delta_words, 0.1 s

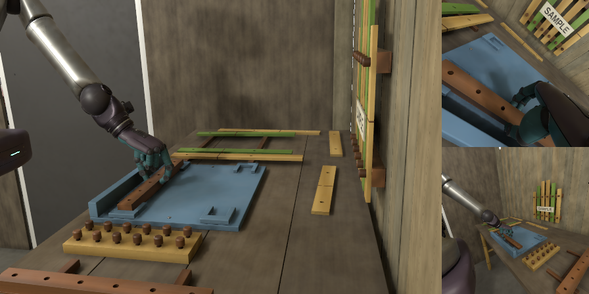R -182 326 959, 5 100 -2, 97 -5 -23, 28, tips 16 26 124, 24 69 125, 6 69 125, -10 43 56, -22 42 51. Base. Camera 362, -1 26 97, 100 5 0

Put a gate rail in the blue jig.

R right 2 down 1 tipaway 1 tipleft 3 close 15t503529490i498484495m500486494r500499501l501499501 B500500500
